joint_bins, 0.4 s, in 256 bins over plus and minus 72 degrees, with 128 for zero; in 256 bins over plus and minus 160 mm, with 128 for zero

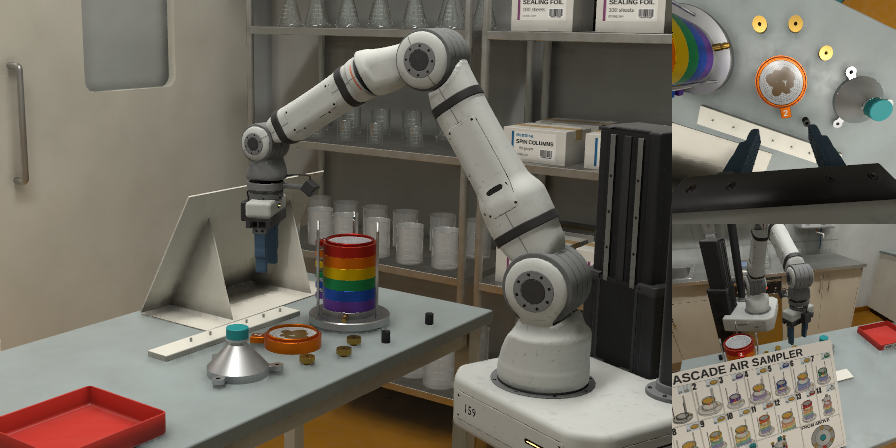R joints 63 26 95 0 59 160, 307 -488 161, 0 0 -100, 68 73 0, 59. Torso joints 430. Base. Camera 1144 1181 621, -50 -84 -20, -86 51 0

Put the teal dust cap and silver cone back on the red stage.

109 125 138 128 121 126 138 128 128 128 128
